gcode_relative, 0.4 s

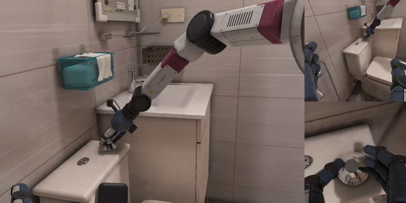R 733 -564 727, 66 -12 -74, -18 -98 0, 37, tips 0 -31 145, 23 24 146, 0 24 146, -23 28 147. L 429 109 941, 52 -85 -7, -84 -49 -22, 126, tips 0 76 145, 23 -74 147, 0 -74 147, -23 -74 147. Camera 295 331 1135, 26 -93 -26, -96 -27 -3

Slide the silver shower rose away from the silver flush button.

T1 G91 G1 X-0.3 Y0.5 Z2.3 A0.1 B-0.2 C-0.2 S34.2
T1 M100 (thumb) 0.0 -4.3 0.9
T1 M100 (ring) 0.0 4.6 0.8
T2 G91 G1 X0.0 Y0.1 Z0.0
